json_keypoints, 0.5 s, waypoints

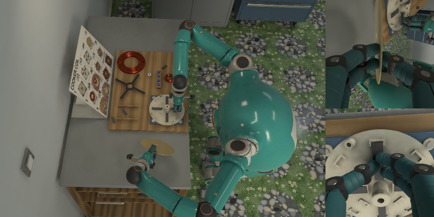R 367 -89 48, -2 1 -100, -12 99 1, 0, tips 0 -8 144, 12 3 144, -12 8 146. L 447 237 177, -21 -74 -64, -17 -62 77, 0, tips 0 7 145, 12 -6 146, -12 -6 146. Base. Camera 383 821 1552, 3 -51 -86, -99 -14 4
{"right": {"points": [369.7, -90.6, 168.0, 368.4, -99.2, 47.9, 366.0, -79.4, 48.1], "thumb": [0.0, -8.2, 144.0], "index": [11.5, 3.2, 144.2], "middle": [-11.5, 7.6, 145.6]}, "left": {"points": [471.6, 325.6, 253.5, 445.1, 230.6, 184.3, 448.5, 243.0, 168.9], "thumb": [0.0, 7.4, 144.8], "index": [11.5, -6.5, 146.1], "middle": [-11.5, -6.0, 146.1]}, "base": [0.0, 0.0, 0.000]}

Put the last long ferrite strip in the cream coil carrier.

{"right": {"points": [369.4, -90.7, 166.3, 368.1, -99.2, 46.2, 365.7, -79.4, 46.5], "thumb": [0.0, -2.4, 141.2], "index": [11.5, 2.3, 143.8], "middle": [-11.5, 2.8, 143.8]}, "left": {"points": [471.6, 325.7, 253.5, 445.3, 230.7, 184.3, 448.6, 243.1, 168.9], "thumb": [0.0, -6.3, 137.1], "index": [11.5, 0.1, 143.8], "middle": [-11.5, 1.4, 143.1]}, "base": [-0.5, -0.3, 0.000]}
